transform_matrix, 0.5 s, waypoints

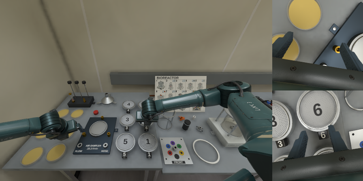R 470 -218 71, 37 -13 -92, -35 -94 0, 45. L 541 198 67, 42 4 -91, 10 -100 0, 100. Base. Camera 113 -30 570, 78 -28 -56, -34 -94 0
right matrix: 0.862 -0.346 0.372 0.470 -0.318 -0.938 -0.135 -0.218 0.395 -0.002 -0.919 0.071; gripper: 0.045
left matrix: 0.905 0.096 0.415 0.541 0.089 -0.995 0.036 0.198 0.417 0.005 -0.909 0.067; gripper: 0.100
base: 0.000 0.000 0.000

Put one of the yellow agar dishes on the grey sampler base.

right matrix: 0.861 -0.346 0.373 0.471 -0.318 -0.938 -0.135 -0.218 0.397 -0.002 -0.918 0.072
left matrix: 0.902 0.099 0.420 0.519 0.094 -0.995 0.033 0.383 0.421 0.010 -0.907 0.057
